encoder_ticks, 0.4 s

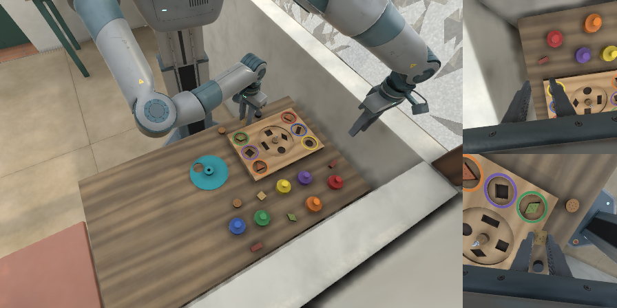R joints 61 -3 -100 106 -120 91 -4, 347 141 81, 0 0 -100, -90 -43 0, 26. L joints 103 -15 124 94 78 59 114, 611 428 212, 0 0 -100, 10 -99 0, 38. Torso joints 892. Base. Camera 855 -150 804, -45 21 -87, 37 93 3
2742,2012,907,3254,678,3078,2007,26,3216,1881,3458,3114,2937,2719,3344,38,892,0,0,2048

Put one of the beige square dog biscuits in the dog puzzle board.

2792,2065,942,3142,733,3021,1826,23,3216,1881,3458,3115,2937,2718,3343,38,892,0,0,2048
